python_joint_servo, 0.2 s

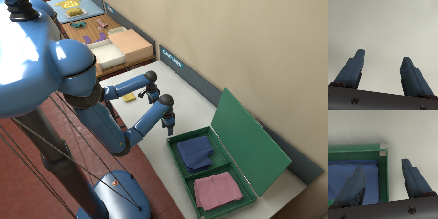R joints -13 4 101 0 -105 21, 448 -130 171, 0 0 -100, 13 99 0, 60. L joints -16 13 90 0 -103 11, 496 96 171, -1 0 -100, 8 100 0, 60. Torso joints 843. Base. Camera 17 -785 1111, 38 60 -70, 82 -57 -4
right.servo_j([-0.230, 0.067, 1.767, 0.000, -1.836, 0.361])
right.gripper.move(0.060)
left.servo_j([-0.280, 0.221, 1.572, 0.000, -1.799, 0.198])
left.gripper.move(0.060)
torso.move(0.843)
base.move(0.000, 0.000, 0.000)

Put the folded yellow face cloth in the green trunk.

right.servo_j([-0.231, 0.068, 1.767, 0.000, -1.836, 0.362])
left.servo_j([-0.279, 0.221, 1.572, 0.000, -1.799, 0.198])
base.move(0.003, 0.059, 0.002)
